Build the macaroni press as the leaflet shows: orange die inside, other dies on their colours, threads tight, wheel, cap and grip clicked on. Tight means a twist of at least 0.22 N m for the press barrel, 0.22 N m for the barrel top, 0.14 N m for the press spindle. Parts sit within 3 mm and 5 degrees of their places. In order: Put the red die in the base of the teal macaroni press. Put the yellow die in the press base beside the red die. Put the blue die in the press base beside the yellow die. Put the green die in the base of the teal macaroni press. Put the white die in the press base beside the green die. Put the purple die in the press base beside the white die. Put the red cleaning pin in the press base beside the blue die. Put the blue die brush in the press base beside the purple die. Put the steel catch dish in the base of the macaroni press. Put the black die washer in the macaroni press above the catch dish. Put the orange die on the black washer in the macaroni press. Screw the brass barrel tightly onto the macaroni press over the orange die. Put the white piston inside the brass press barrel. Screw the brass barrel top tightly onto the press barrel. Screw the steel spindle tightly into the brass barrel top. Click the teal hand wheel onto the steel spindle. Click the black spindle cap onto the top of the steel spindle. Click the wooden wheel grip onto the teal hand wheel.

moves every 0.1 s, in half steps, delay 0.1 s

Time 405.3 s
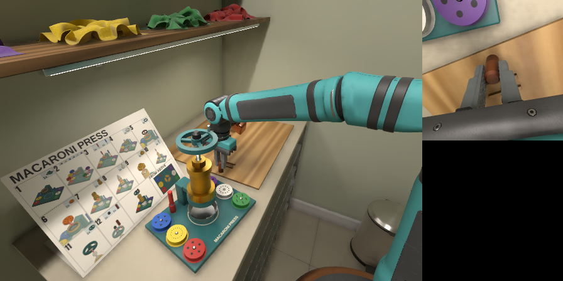C532 R504631414500600500423500564018

hold
R501490498
R501478498
R501468498
R501462498
R501468498
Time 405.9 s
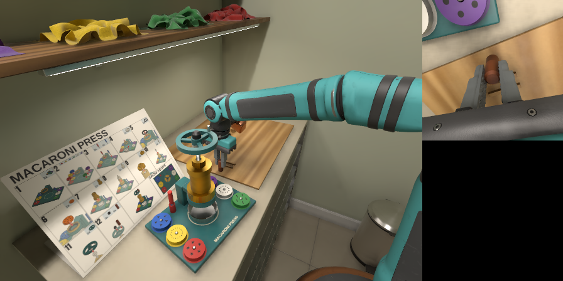C532 R504628414500600500423500564018

hold
hold
hold
hold
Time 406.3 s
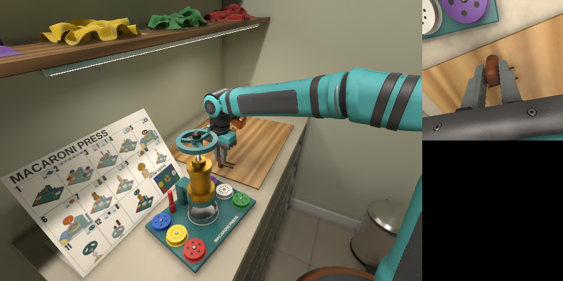C532 R504625414500600500423500564018

R502470494
R501440490
R498402479
R495380469
R492368456
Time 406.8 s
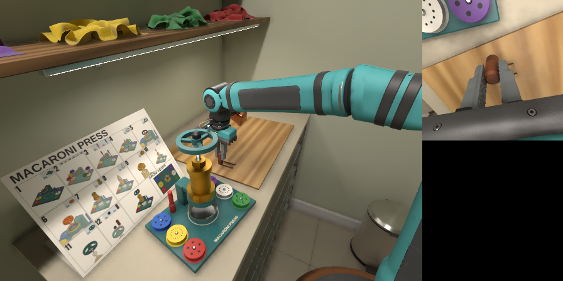C532 R504615412500600500423500564018

R492366445
R490368436
R490370430
R489372428
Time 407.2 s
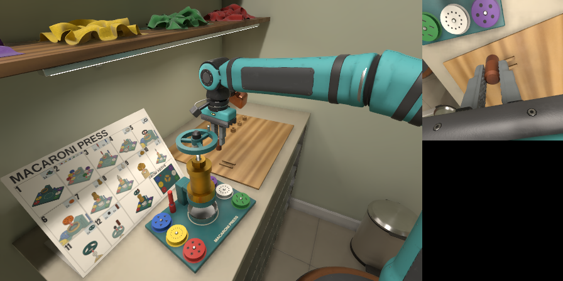C532 R502594404500600500423500564018

R488376423
R486378421
R486378416
R486382414
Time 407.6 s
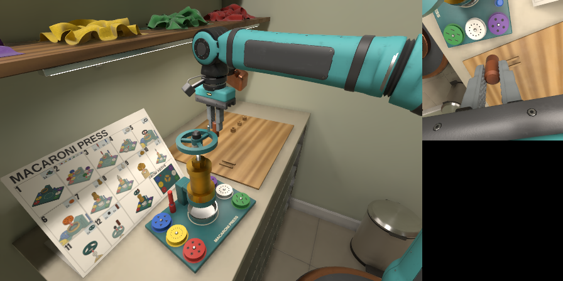C532 R500576393500600501423500564018

R486388414
R487404419
R487426425
R490464443
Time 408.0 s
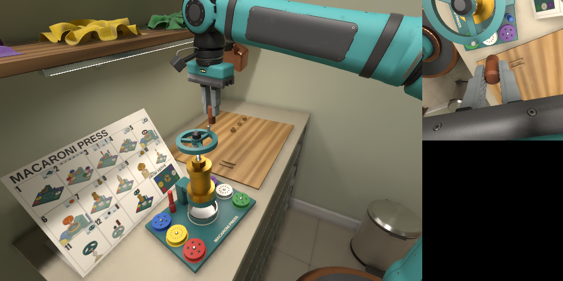C532 R498557378500600501423500564018

R495498461
R498512479
hold
hold
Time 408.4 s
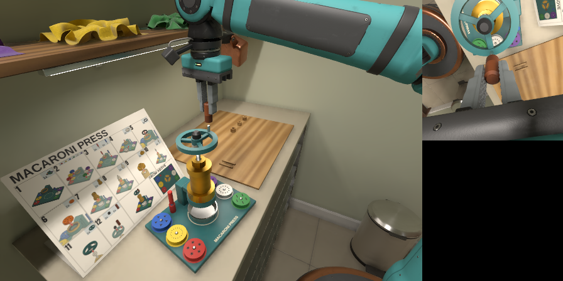C532 R496555372500600500423500564018

hold
hold
R502508499
R502516499
R501524498
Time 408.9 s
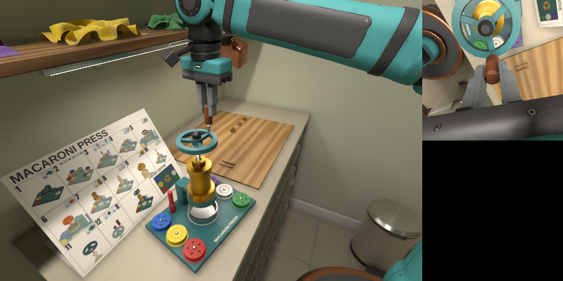C532 R496556372500600500423500564018

R500526500
R500524500
R502520501
R502512499
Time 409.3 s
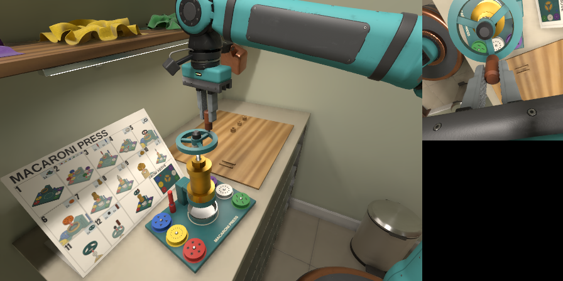C532 R496560372500600500423500564018

hold
hold
hold
R502506499
R502510499
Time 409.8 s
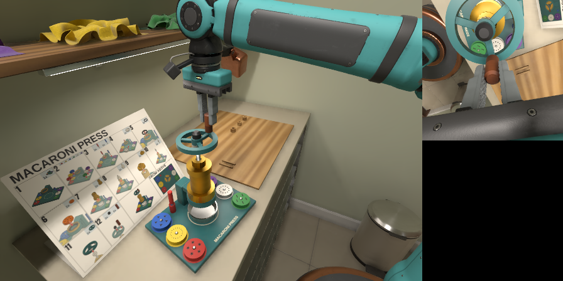C532 R496562372500600500423500564018

R502516499
R502520499
hold
hold
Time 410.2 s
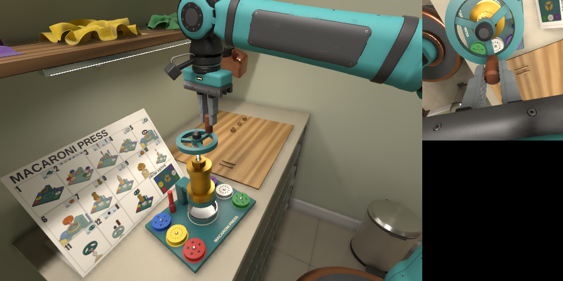C532 R496562372499600500423499564018

R501510498
R501502498
R503496497
R503492497
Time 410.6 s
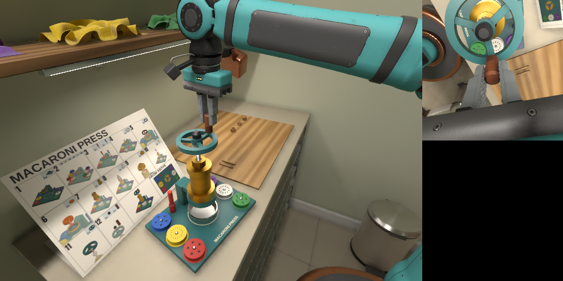C532 R496562372500600500423500564018

hold
R503490497
hold
hold
R503492497500500500515
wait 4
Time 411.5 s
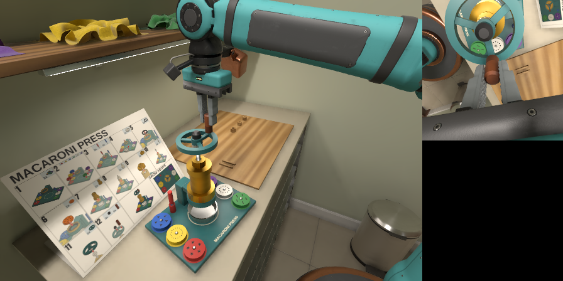C532 R496562372500600501423500564018

hold
hold
hold
R502494501
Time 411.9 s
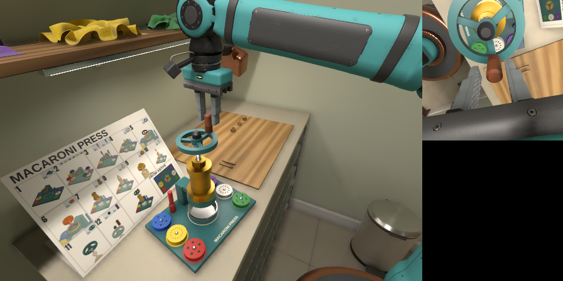C532 R496561372500600500423500564033

R502474499
R505452497
R522444488
R545446474
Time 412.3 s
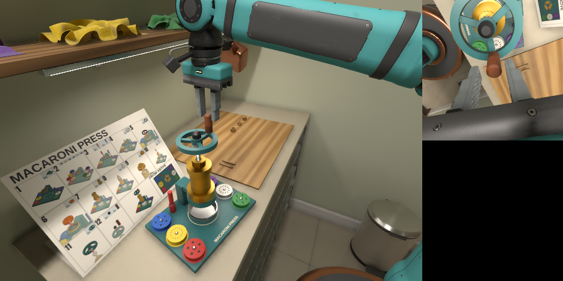C532 R497556371500600500423500564033

R578458455
R606466440
R618474433
R618480433
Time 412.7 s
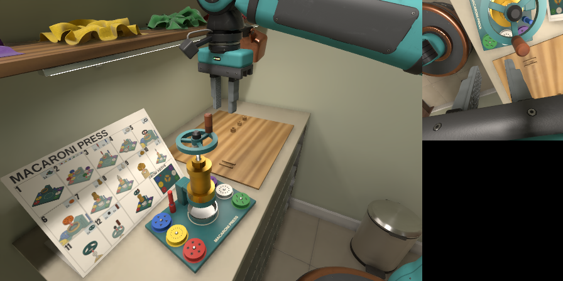C532 R511550363500600500423500564033

R595492447
R568502462
R538506478
hold
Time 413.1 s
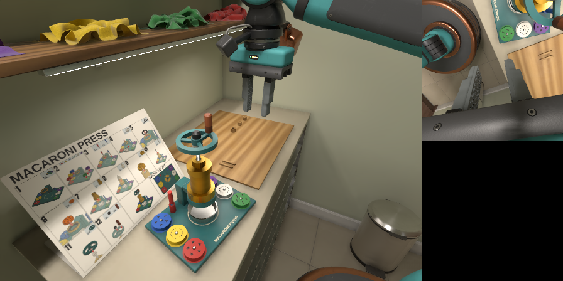C532 R524549356500600500423500564033

hold
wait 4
R504500499
hold
hold
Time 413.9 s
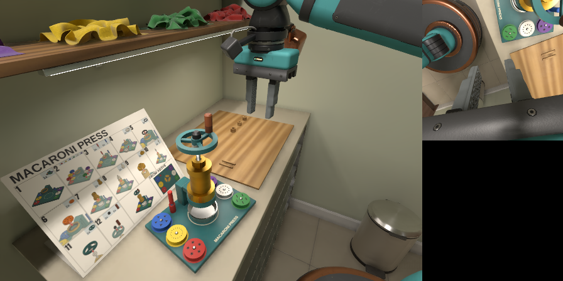C532 R525550356500600500423500564033

hold
hold
hold
hold
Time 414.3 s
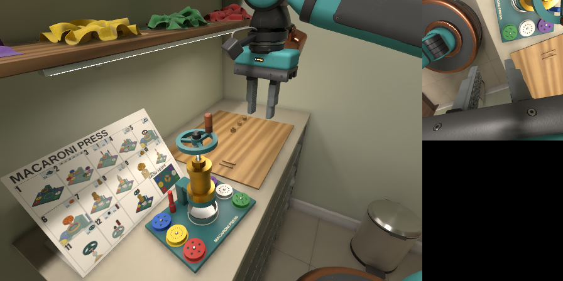C532 R525550356500600500423500564033

hold
hold
hold
hold
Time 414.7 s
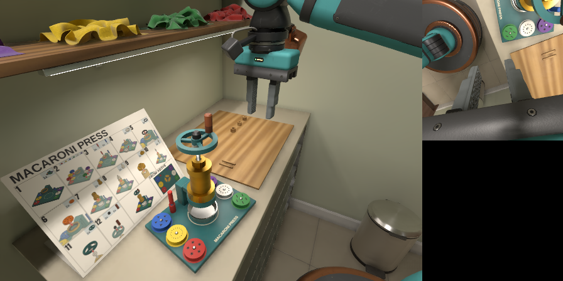C532 R525550356500600500423500564033

done
